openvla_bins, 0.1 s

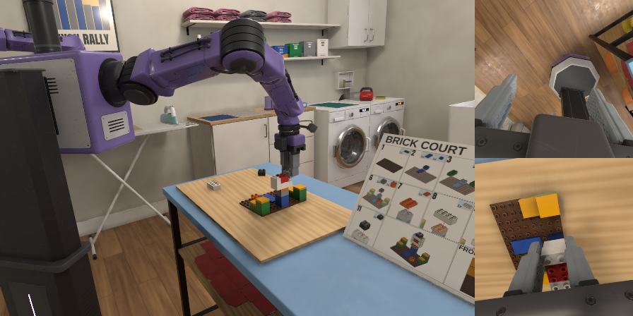R 172 42 985, 6 96 27, 55 19 -82, 31. L -662 -259 1302, 6 96 27, 97 1 -25, 94. Camera 444, -6 -96 -27

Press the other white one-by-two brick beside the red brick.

128 129 128 128 128 128 56 128 128 128 128 128 128 255
